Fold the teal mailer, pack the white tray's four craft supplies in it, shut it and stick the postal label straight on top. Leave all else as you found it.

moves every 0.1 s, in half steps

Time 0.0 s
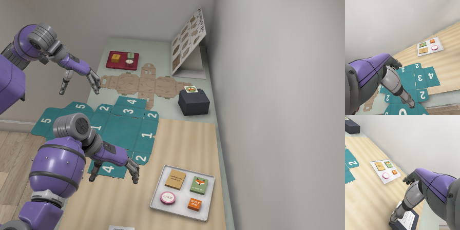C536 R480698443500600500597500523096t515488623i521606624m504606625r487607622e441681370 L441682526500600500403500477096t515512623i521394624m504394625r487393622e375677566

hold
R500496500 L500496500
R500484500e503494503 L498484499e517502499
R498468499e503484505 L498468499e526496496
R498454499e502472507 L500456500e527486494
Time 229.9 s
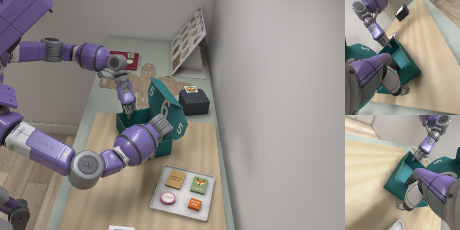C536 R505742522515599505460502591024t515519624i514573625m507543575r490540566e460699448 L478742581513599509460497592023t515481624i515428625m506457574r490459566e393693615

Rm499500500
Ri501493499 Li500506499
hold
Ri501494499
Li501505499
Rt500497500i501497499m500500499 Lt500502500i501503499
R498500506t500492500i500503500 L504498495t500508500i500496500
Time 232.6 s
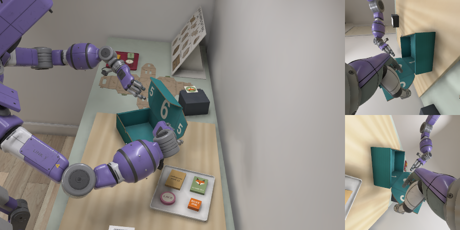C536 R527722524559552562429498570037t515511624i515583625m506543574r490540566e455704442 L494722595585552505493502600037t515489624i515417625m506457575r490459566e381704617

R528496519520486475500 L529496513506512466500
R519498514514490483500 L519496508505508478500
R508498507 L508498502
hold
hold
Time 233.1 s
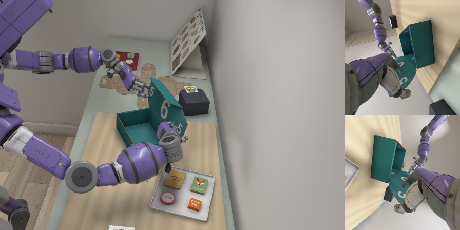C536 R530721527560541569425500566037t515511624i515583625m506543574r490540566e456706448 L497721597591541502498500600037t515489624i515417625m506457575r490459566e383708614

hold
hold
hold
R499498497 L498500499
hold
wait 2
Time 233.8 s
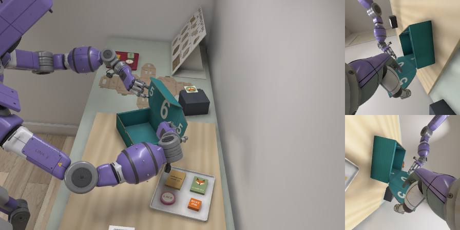C536 R530721527560541569425500566037t515511624i515583625m506543574r490540566e456706447 L497721596591541502498500600037t515489624i515417625m506457575r490459566e383708614

R511500518500502500500 L516500501
R519500533 L532500499
R513500538500502500500 L534500492e531490487
R502502528 L523502486e519492493
R493500521 L514498483
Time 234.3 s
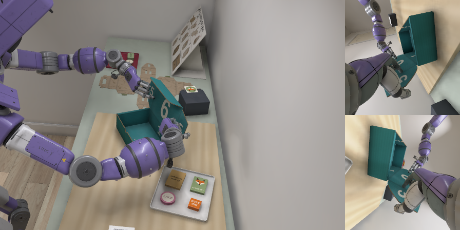C536 R532721533561541568426500567037t515511624i515583625m506543574r490540566e458705453 L503721595591541502498500600037t515489624i515417625m506457575r490459566e388707612

R491498516500502500500 L508500481500496500500
R490498512498514499500 L503498484502484501500
R489498509498526499500 L497498484502472501500
R484496505500530500500e479514454 L493496483500466500500
R484496505502532501500t499505501e483506455 L493496483498466499500
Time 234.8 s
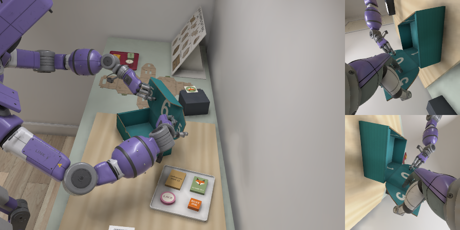C536 R530721535570541558436501577042t515506624i515583625m506543574r490540566e455708447 L503721592589541517481499598041t515493624i515417625m506457575r490459566e385706614

R486496506500534500500 L493496483500464500500t500494501
R482498509500538500500t499507501 L494498479501462498500
R480496511501538498500t501508500i500494500 L495494475501460498500t501493501
R477496514503538499500t502516499i501486499m500500498r500501498 L497494476498460499500i500505500m500500499
R475496513502526501500t503526497i502477496m500500497r500500497 L494494477498470499500t502485499i501513499m500500497r500500498
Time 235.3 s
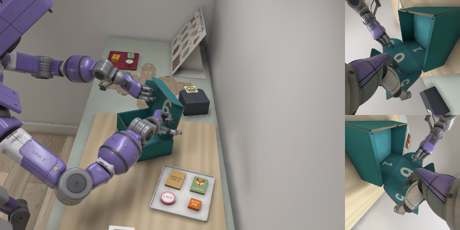C536 R526719535586541531466501594031t513512624i516573625m506543573r490541565e452708440 L501719588578541547449500586038t514492625i515420625m506457574r490459566e384712611

R475496513502514501500t501502500i499506500m500500501r500500501 L493496477499484497500t502477497i501521497r500500497
R475498513t502495501 L493498475t501500500i499494500m500500501r500501501
R474500515t501489501 L494500473500498500500t501507501
R474498517500502500500t502495500 L499498470t501511501r500500502
R476498518 L499498468t502505500
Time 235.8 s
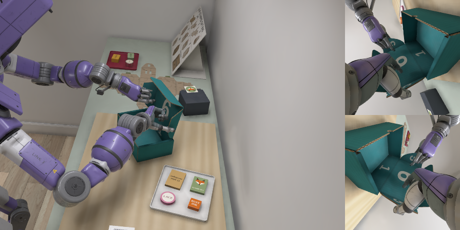C536 R520718539587541527470500595042t515506624i515582625m506543574r490540566e450712441 L500718582576541550445500584040t515492624i515417625m506457574r490460566e385717606

R479498521t501502500 L503498471
R483498522t501504500 L504498472t501499500
R489500515 L503500482t501498500
Rt500505500 Lt500496500
hold
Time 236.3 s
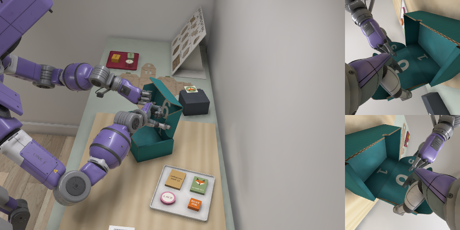C536 R517718542587541527470500595040t516508624i515582625m506543574r490540566e450714444 L500718578576541550445500583041t515493624i514417625m506457574r490460566e387718603

Rt500506501 Lt500495500
hold
Rt499506500 Lt500495501
Rt500505500 Lt500495501
Lt500495500
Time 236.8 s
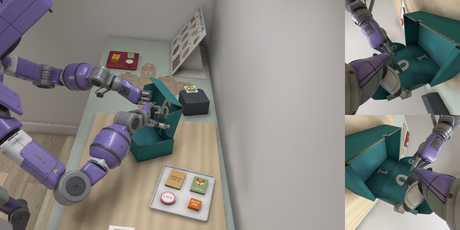C536 R517718542587541527470500595037t515511625i515582625m506543574r490540566e450714444 L500718578576541550445500583039t515490625i514417625m506457574r490460566e387718603

Lt500495500
hold
hold
R503500484t500499500i500505501 L490500512
R504500466t500492500i500510501 L474500523
R493498448t500485500i500513500 L441496528
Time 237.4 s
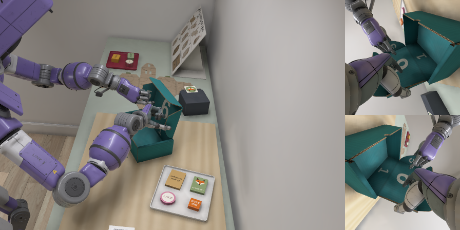C536 R518718539587541527470500595042t515508625i515588626m506543574r490540566e449713441 L498718580576541550445500584036t515487625i514417625m506457574r490460566e385718605

R478496437t501484499 L415494524
R468496429501504503500 L416492520493496502500t501499499
R466498429505508506500t500498500 L435490520484492505500t500501499e448506518
R481500448510518509500t500502500 L461492517475490507500t500503500e471506506
R498504466515526513500 L478496518468486509500e485504502
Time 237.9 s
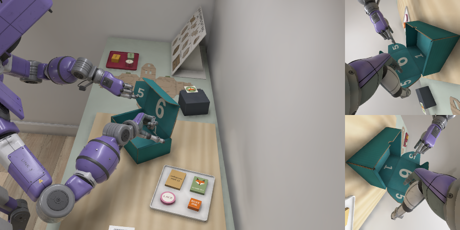C536 R511718523587543523476496597060t515495624i515597625m506543574r490540566e442711425 L481717585573547549442507581035t515487624i515417625m506457574r490460566e370719612

R509508478516532515500 L487496521466486508500
R513510479516532515500 L489496522466486508500
R515510478516532517500 L489496522465486510500
R515510478516532515500 L489496522465486510500
R515510479516532515500 L490496524466486508500
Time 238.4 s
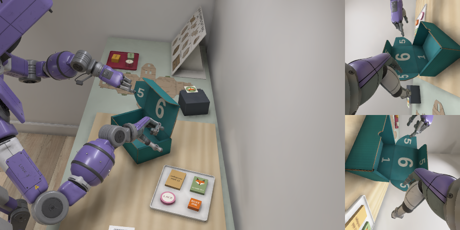C536 R514720516584553507505480598059t515496624i515597625m506543574r490540566e437721430 L477716590563567540431525568037t515489624i515417625m506457574r490460566e368719612

R514510481516532515500 L490498526466486508500
R515508484516532515500 L488498526466486508500
R515510484516532515500 L488496524466486508500
R514510483516532517500 L488496524466486508500
R513510485516532517500 L490496524467486511500
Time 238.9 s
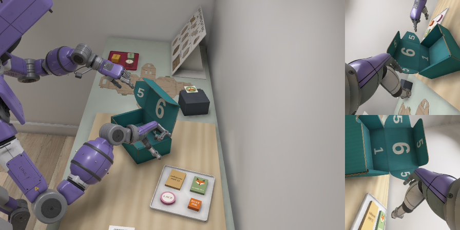C536 R517723512577564494532470590059t515496624i515597625m506543574r490540566e433729439 L474716595555580526422537551037t515489624i515417625m506457574r490460566e366719613

R515508486514532515500 L490498524465486510500
R515510486514532515500 L488498524466486508500
R515508486516532515500 L488500526466486508500
R514508488516532515500 L488498526466486508500
R514508490516532515500 L488498526466486508500
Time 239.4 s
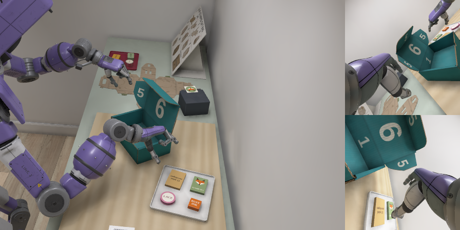C536 R521726507562577483562465570059t515496624i515597625m506543574r490540566e433733450 L471716601545589504414543527037t515489624i515417625m506457574r490460566e364719614

R514512490516532515500 L488500524468488509500
R516510488516532515500 L493500515479492506500
R516510488516532517500
R516510488516532517500
R514508490516532515500
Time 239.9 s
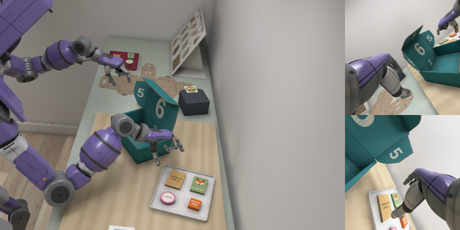C536 R524729504544587480584468544059t515496624i515597625m506543574r490540566e434734462 L469716603542591493411542515037t515489624i515417625m506457574r490460566e363719614

R514508490514530515500
R513510492514530515500
R516510490516532515500e518486529
R515512492516532515500e522482515
R516510490516530515500e525478514
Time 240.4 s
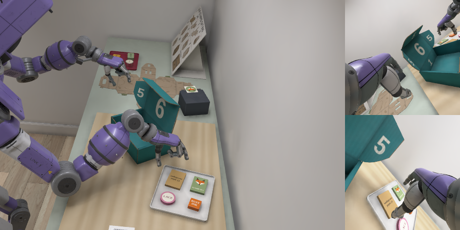C536 R527732502526595483596476515059t515496624i515597625m506543574r490540566e438731470 L469716603542591493411542515037t515489624i515417625m506457574r490460566e363719614

R514510490516530515500e524478512 L500498500
R513510492516530515500e526476510
R515510492516532515500e526474512
R515510492516532515500e526474512
R513512492516530515500e525474508
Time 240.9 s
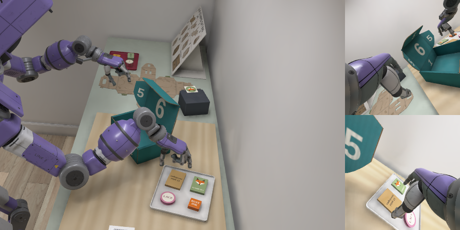C536 R530735500509599493598490485059t515496624i515597625m506543574r490540566e445725473 L469716603542591493411542515037t515489624i515417625m506457574r490460566e363719614

R511518491512526514500e519478506
R511522493511522512500e512486510
R506534495506514506500e500498506
R503542499503506503500e491510501
R500530500
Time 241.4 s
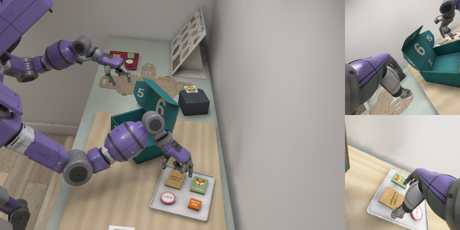C536 R532742499500600500595500469059t515496624i515597625m506543574r490540566e446723474 L469716603542591493411542515037t515489624i515417625m506457574r490460566e363719614

hold
hold
hold
R502522501t500504500i501497500
R501542503t500509500i501492500e493510489
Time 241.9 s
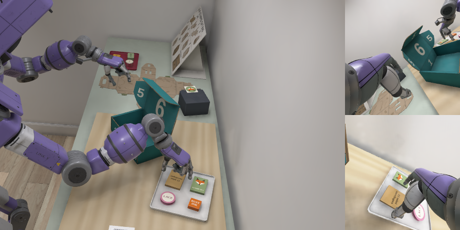C536 R532745499500600500595500469058t515497624i515596625m506543574r490540566e446723474 L469716603542591493411542515037t515489624i515417625m506457574r490460566e363719614

R501546503t500513500i500488500e493510487
R500530500t500512500i500488500
R500514500t500512500i500488500
Rt500502500i500498500
Rt500505500i500494500m500500498r500500498
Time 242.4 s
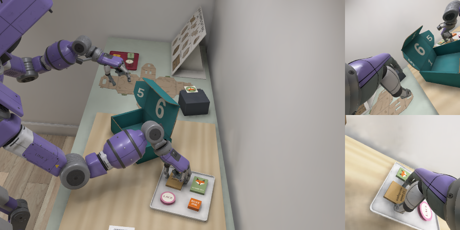C536 R532751499500600500595500469037t515511624i515582625m506543574r490540566e445725472 L469716603542591493411542515037t515489624i515417625m506457574r490460566e363719614

Rt500509499i501490499m500500497r500500497
Rt500511499i501489499m500500497r500500497
Rt501511499i501487499m500500497r500500497
Rt501512499i501487499m500500497r500500497
Rm500500497r500500497
